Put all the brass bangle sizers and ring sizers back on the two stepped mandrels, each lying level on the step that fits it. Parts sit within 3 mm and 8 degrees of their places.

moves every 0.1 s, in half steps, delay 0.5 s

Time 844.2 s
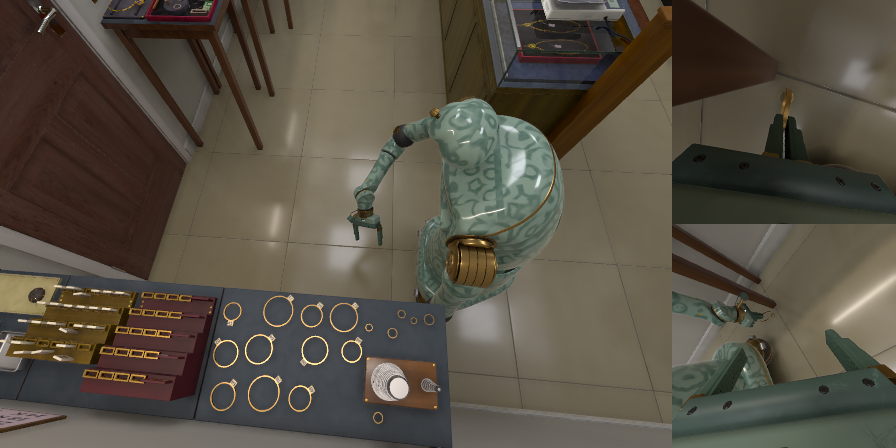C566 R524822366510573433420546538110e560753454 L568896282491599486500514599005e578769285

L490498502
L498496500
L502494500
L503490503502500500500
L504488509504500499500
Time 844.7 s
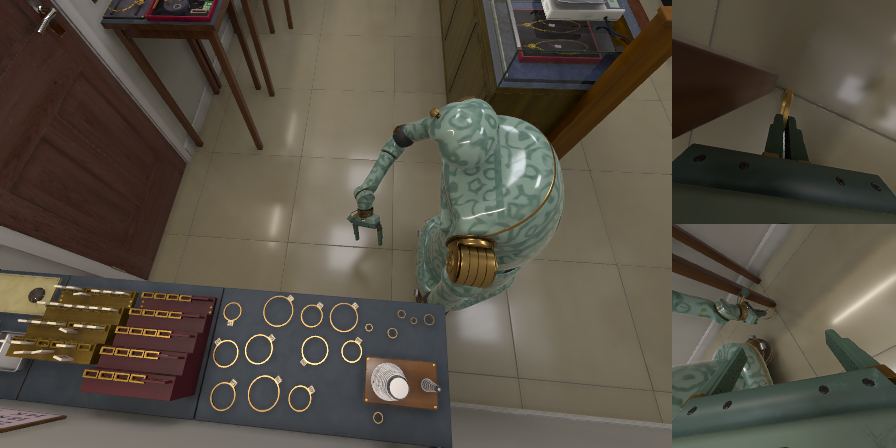C566 R524822366510573433420546538110e560753454 L562896283488598484488514598005e576770290

L505490513506500499500
L506494515506502499500
L503498514505502497500
L503498512
L500498508504500499500
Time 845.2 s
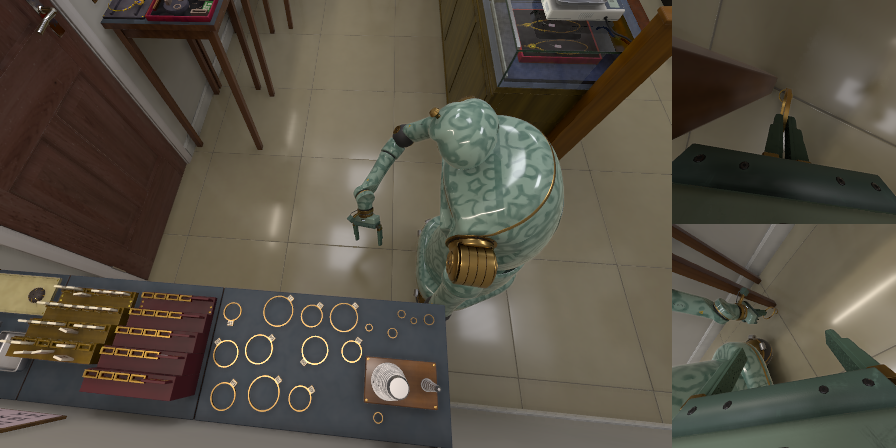C566 R524822366510573433420546538110e560753454 L562895284487598485487514598005e577769286

L501500506
hold
hold
hold
L500500500500502500500
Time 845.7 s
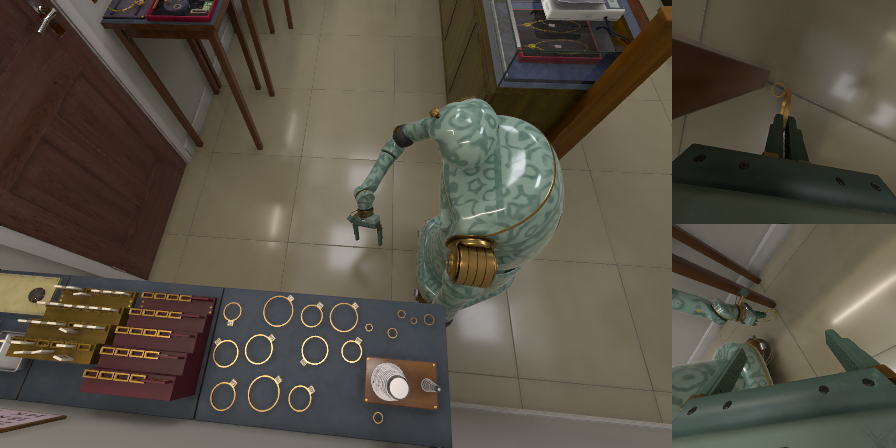C566 R524822366510573433420546538110e560753454 L563894287489599489488510599005e577768282

L500502500500504500500
L500506500498506499500
L501506498498508499500
L501506496498508499500
L500506498500508500500
L500504500500506500500
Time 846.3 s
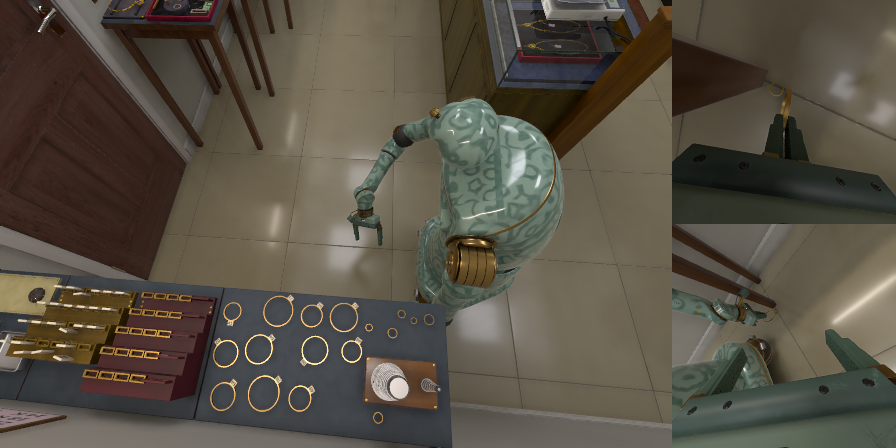C566 R524822366510573433420546538110e560753454 L563894288489599490489509599005e577768282

hold
L502500500498500500500
L501500496
L500500494498498500500
L499500494
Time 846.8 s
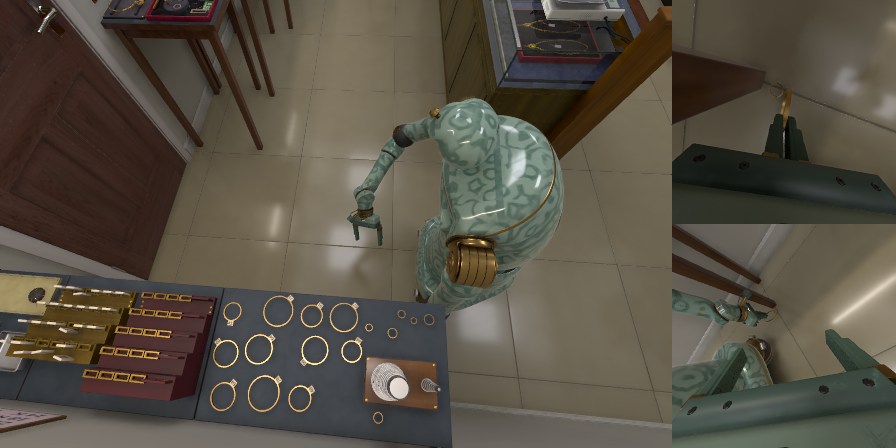C566 R524822366510573433420546538110e560753454 L563896287490599490495510599005e576770287

L499500494498498500500
L498500492497496503500
L500500492
L500500494498498500500
L500500494498498500500
